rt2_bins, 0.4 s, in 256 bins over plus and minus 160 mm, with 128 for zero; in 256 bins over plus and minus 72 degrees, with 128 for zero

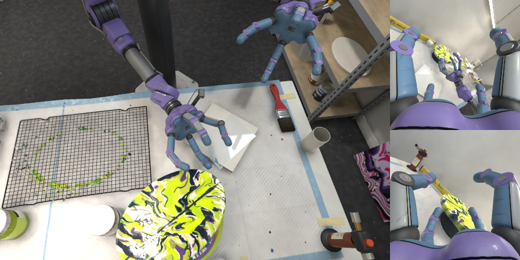R 757 -303 914, 98 -11 17, -11 -99 0, 122, tips 0 -71 179, 70 0 179, 0 70 179, -71 0 179. L 689 -6 1062, 41 -91 -3, 5 -1 100, 195, tips 0 110 179, 110 0 179, 0 -110 179, -110 0 179. Camera 904 -476 1521, -33 28 -90, 61 79 2

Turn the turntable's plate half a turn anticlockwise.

0 165 119 120 129 136 106 96 128 128 128 128 128 128 128 128 128 128 128 128 128 128 128 128 128 128 0 128 128 128 128 128 128 128 128 128 128 128 128
